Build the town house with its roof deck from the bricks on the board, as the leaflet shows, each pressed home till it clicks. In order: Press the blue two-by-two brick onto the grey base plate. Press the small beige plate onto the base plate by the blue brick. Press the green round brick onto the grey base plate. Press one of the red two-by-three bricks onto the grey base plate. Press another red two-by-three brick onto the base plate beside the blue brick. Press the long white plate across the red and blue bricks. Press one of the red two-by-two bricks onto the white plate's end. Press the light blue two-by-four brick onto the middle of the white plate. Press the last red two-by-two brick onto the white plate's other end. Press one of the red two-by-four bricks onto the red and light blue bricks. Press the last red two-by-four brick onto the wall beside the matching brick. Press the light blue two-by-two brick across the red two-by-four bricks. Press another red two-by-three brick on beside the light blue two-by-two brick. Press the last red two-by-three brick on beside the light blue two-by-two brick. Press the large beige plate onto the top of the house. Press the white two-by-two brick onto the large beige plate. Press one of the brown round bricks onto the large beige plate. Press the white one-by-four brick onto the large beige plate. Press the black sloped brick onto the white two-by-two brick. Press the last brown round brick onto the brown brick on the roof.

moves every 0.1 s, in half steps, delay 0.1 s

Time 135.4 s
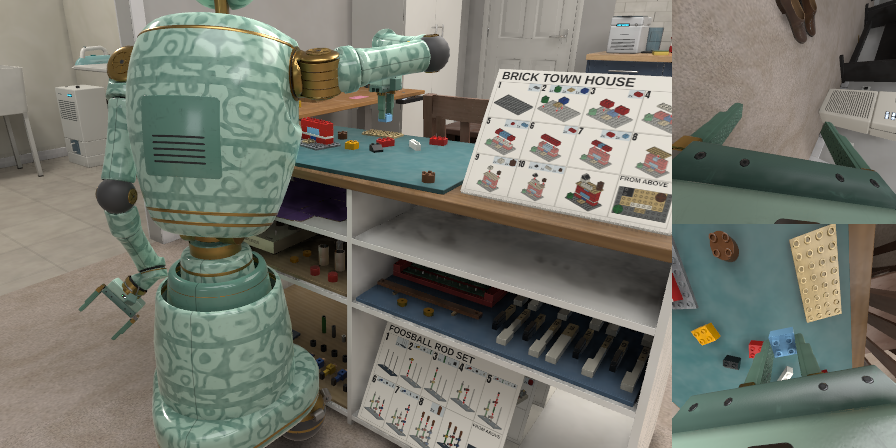C521 R538567665500600500566500575031e562516596 L329697572429565472431428510110e366596555

R390476490500514502500
R388480490500514502500
R386486490498514502500
R388490490500512500500
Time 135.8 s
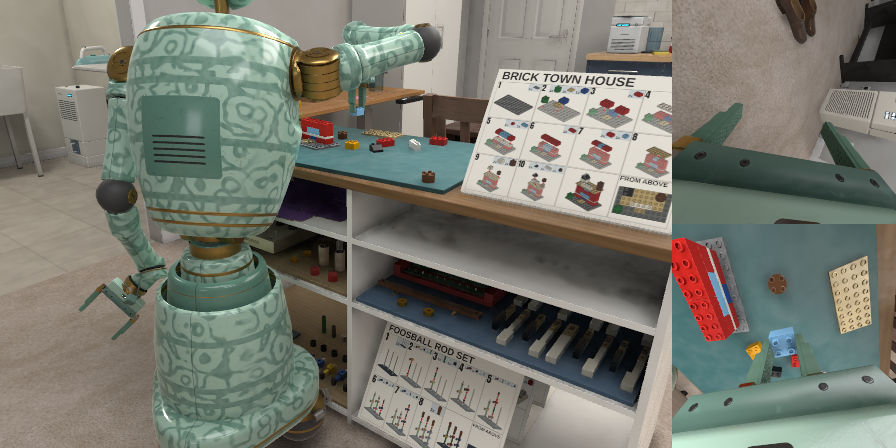C521 R515562662500600500573499568031e557510603 L330697572429565472431428510110e366596555

R392496490500508500500
R402498490500506502500
R426502492500504502500
R452502494500504502500
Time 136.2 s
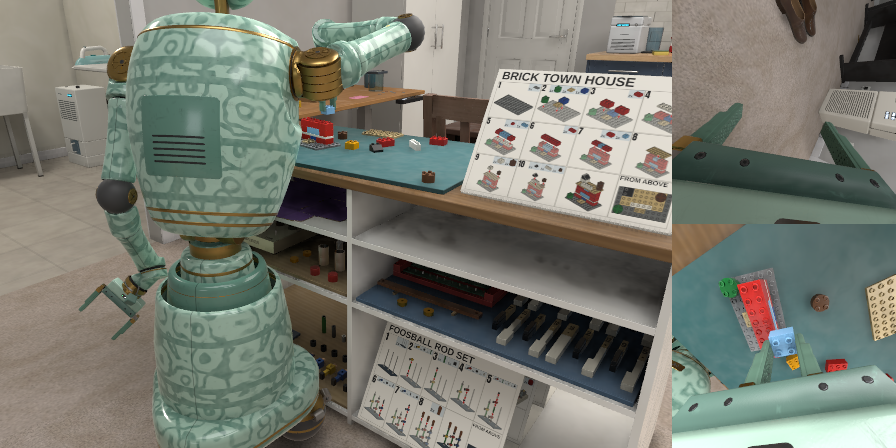C521 R492561660501600500578500563031e548504613 L329697572429565472431428510110e366596555

R476502498
hold
hold
hold
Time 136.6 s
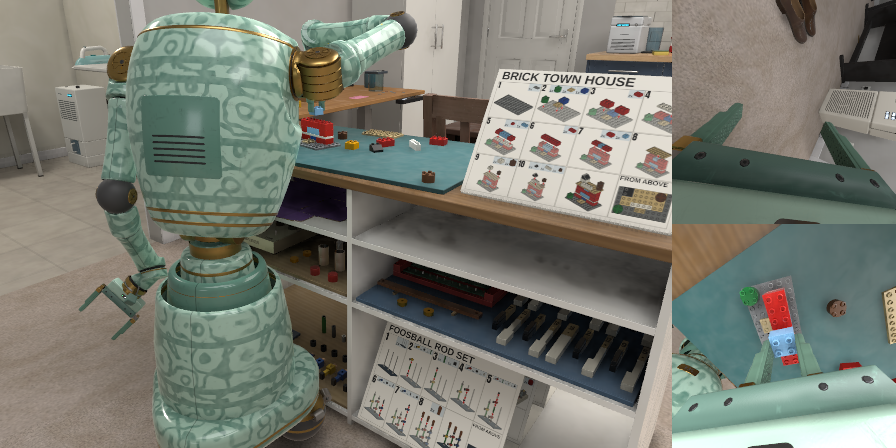C521 R486562659500600500579500562031e544504616 L329697572429565472431428510110e366596555

R500510498
R500522496502498498500
R502522496
R500514498
